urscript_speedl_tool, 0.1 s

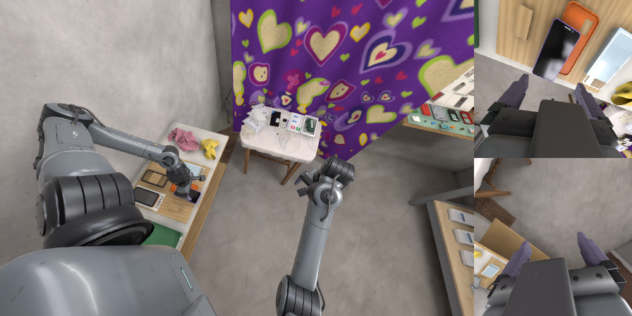R 285 625 181, 0 100 0, 61 0 -79, 94. L -243 803 247, 0 100 0, 9 0 100, 94. Base. Camera 910, 0 88 47, 100 0 0

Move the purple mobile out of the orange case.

speedl(in_tool([0.000, 0.000, 0.000, 0.00, 0.00, 0.00]), a=5) # right
rq_move(0) # right
speedl(in_tool([0.013, -0.040, 0.043, -0.01, 0.01, 0.86]), a=5) # left
rq_move(0) # left
set_base([0.000, 0.000, 0.00])
